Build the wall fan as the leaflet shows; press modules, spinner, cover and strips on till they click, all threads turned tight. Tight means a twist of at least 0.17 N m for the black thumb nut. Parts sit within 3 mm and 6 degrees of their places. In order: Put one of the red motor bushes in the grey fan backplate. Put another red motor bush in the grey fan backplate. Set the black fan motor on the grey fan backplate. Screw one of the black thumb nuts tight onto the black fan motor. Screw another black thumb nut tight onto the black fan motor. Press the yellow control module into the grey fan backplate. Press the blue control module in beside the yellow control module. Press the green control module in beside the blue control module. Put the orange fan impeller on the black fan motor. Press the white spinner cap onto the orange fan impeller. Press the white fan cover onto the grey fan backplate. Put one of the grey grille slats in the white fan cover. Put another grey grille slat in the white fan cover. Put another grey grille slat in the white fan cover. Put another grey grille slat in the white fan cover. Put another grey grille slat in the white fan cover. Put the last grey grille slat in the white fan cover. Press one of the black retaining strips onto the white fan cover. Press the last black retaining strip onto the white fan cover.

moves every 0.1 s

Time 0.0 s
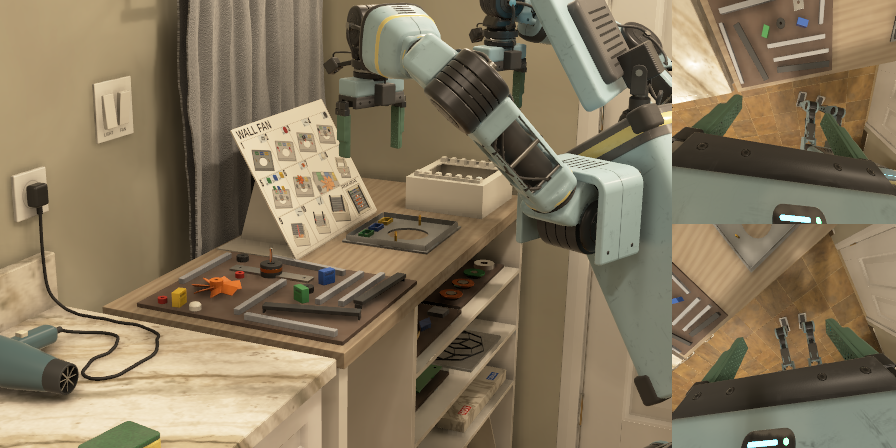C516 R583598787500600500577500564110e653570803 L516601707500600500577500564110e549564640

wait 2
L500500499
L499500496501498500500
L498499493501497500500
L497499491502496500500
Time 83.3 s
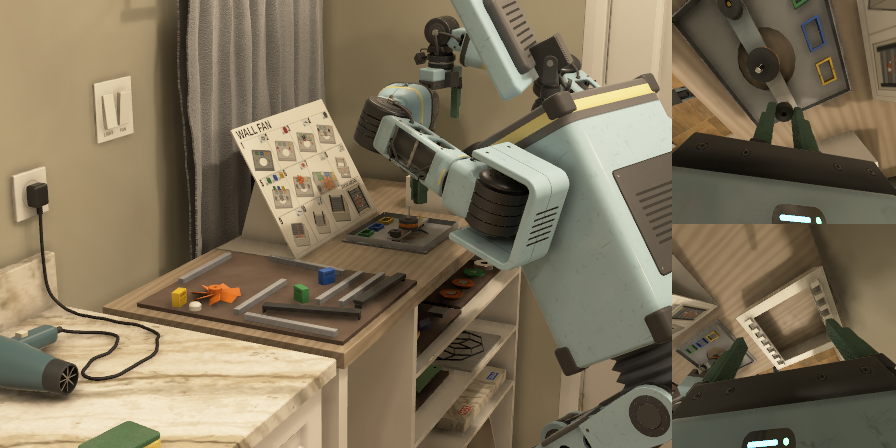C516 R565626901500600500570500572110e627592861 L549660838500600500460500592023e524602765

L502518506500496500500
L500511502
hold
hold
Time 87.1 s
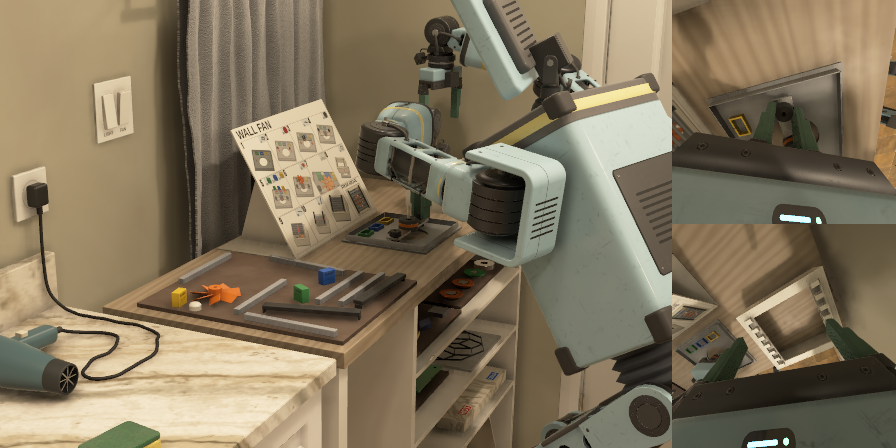C516 R565626901500600500570500572110e627592861 L550668840500600500548500412023e523614767

L500502499500557500500
L500502499500557500500e499502499
L500502499500556500500
L500502500500556500500
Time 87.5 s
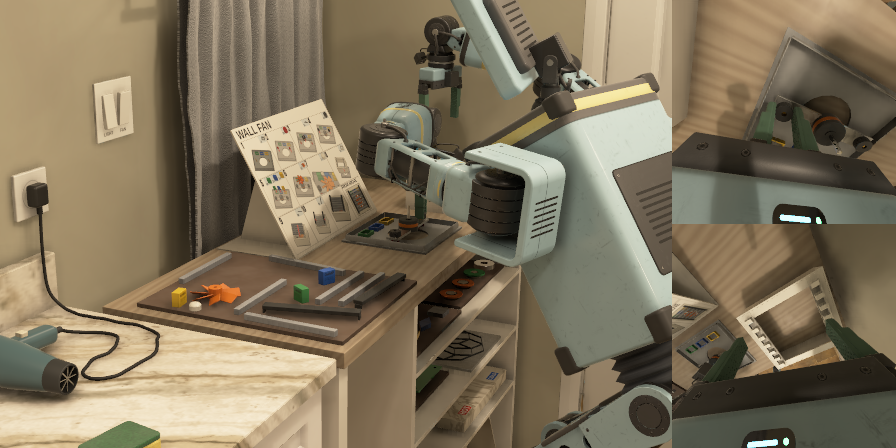C516 R565625901500600500570500572110e627591861 L550668839500600500466500406023e523614767

L499502500500557500500e499504499
L499502500501557499500
L499502500501556500500e498501499
L499502500501552500500
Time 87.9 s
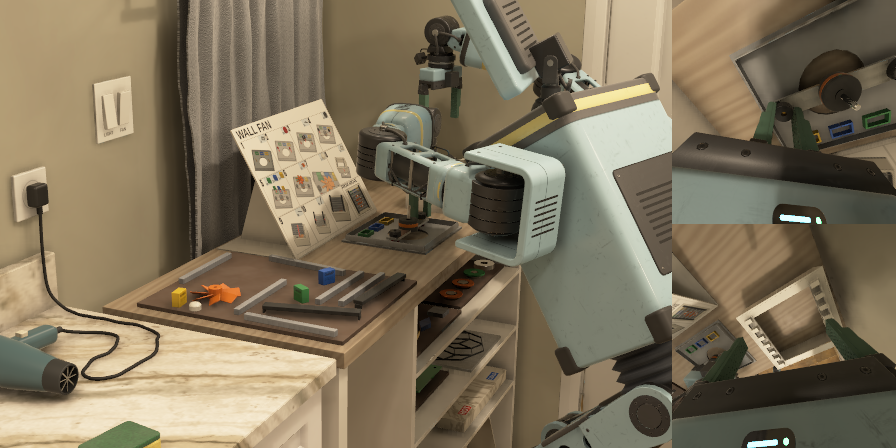C516 R565626901500600500570500572110e627592861 L550668839500600500407500463023e523616767

L500502500500533500500
L500502500500512500500
hold
hold
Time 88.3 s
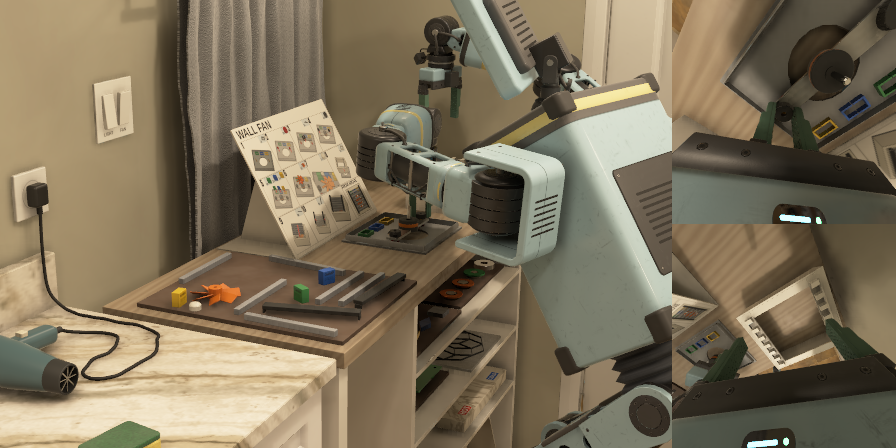C516 R565626901500600500570500572110e627592861 L550668839500600500400500492023e523616767

L500500500
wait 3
L500500500500500500510
L500500500500500500509
hold
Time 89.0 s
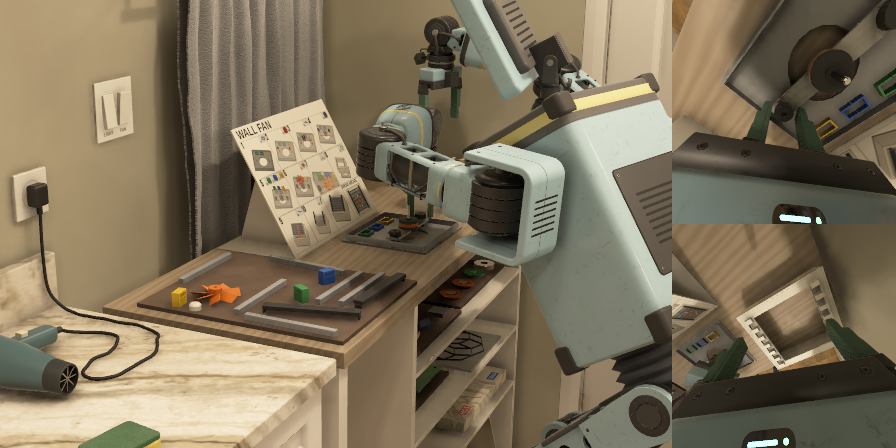C516 R565626901500600500570500572110e627592861 L550668839500600500400500492032e523616767

hold
L500500500500491500500
L500500500500469499500
L500500500500450499500e500499501
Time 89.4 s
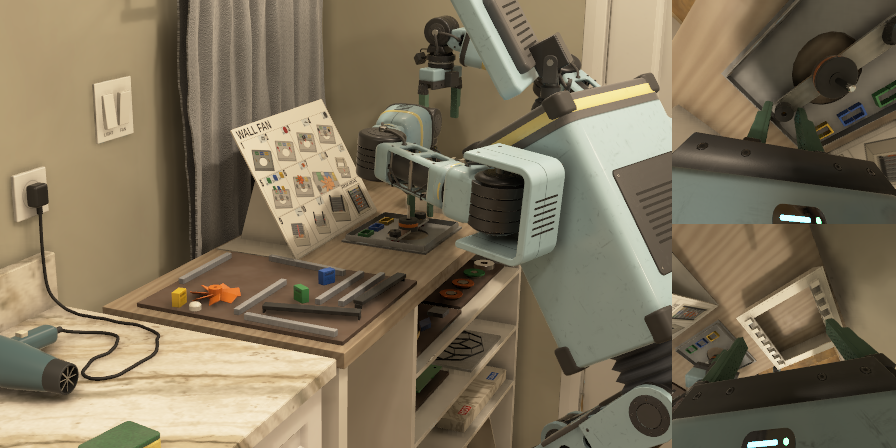C516 R565626901500600500570500572110e627592861 L550668839500600500404500472032e523616767

L500500500499442500500
L500500500499442500500e501498501
L500501500500442500500
L499500500500442501500e500497500
